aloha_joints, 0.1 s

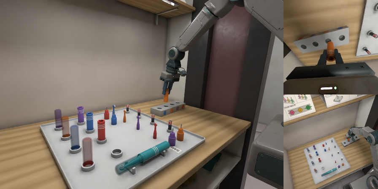R joints 7 37 4 97 -5 32 5, 650 -46 122, 24 -2 -97, 9 100 0, 24. Torso joints 584. Base. Camera 102 627 284, 73 -65 -21, -66 -75 3
[0.122, 0.647, 0.064, 1.693, -0.084, 0.557, 0.081, 0.22, 0.584, 0.000, 0.000, 0.000]

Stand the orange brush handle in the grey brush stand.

[0.144, 0.673, 0.066, 1.674, -0.083, 0.550, 0.060, 0.00, 0.584, 0.000, 0.000, 0.000]
